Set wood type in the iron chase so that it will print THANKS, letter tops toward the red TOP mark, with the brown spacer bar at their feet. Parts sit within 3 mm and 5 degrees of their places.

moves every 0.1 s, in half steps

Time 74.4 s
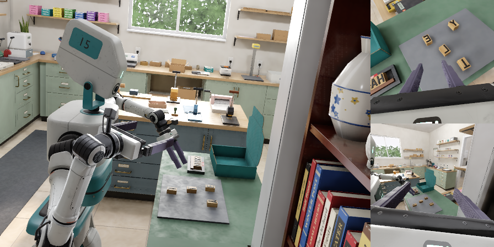C517 R485597530552507585584513447128e427663482 L516689689553580471451500413056e417631749

L481500447500562500500
L481502447500562500500
L481502447500562500500
L481504447500562500500
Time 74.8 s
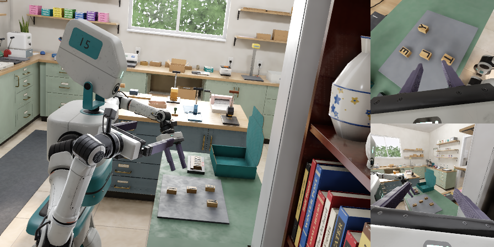C517 R485597530552507585584513447128e427663482 L512690678534580450417500444056e424631749

L481506447500562500500
L482508449500562500500
L483510451500558500500
L484512452500550500500
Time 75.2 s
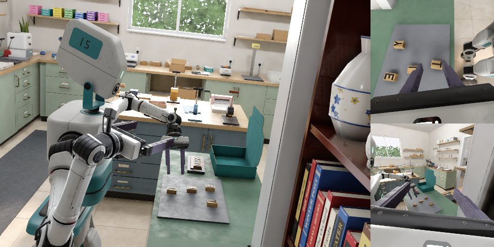C517 R485597530552507585584513447128e427663482 L509691668512580441402500481056e439630747

L485516460500540500500e559496485
L489522472500526500500e543496488
L494520483500514500500
hold
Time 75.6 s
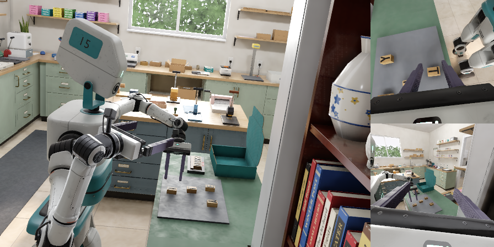C517 R485597530552507585584513447128e427663482 L506695660495580440400500508056e449630744

hold
hold
L501512502
L499528503
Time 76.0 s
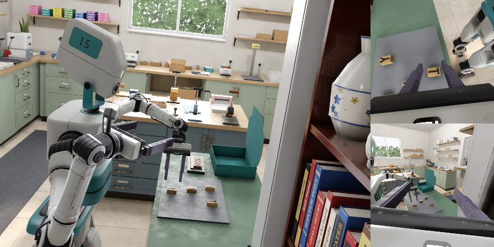C517 R485597530552507585584513447128e427663482 L506696660495580440400500508056e449630744

L498538501
L500540500502502499500
L500534500
L500524500500500500500
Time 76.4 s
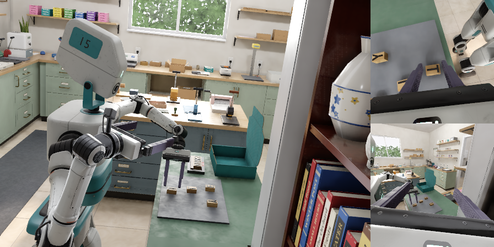C517 R485597530552507585584513447128e427663482 L506704660495580440400500509056e451632743

L500512500
L500504500
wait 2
L500500500500500500480
hold
